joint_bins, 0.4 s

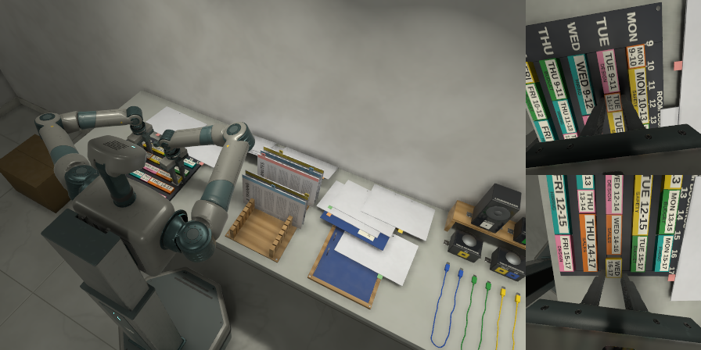R joints 98 -8 -109 99 95 -69 24, 441 166 56, 0 0 -100, 99 -16 0, 37. L joints 74 69 -85 115 -99 84 -45, 505 416 32, 0 0 -100, 100 -1 0, 35. Torso joints 648. Base. Camera -321 -663 1387, 57 29 -77, 47 -88 2

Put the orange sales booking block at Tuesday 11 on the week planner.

125 127 125 126 125 130 127 54 128 128 128 128 128 128 128 1 128 128 128 128
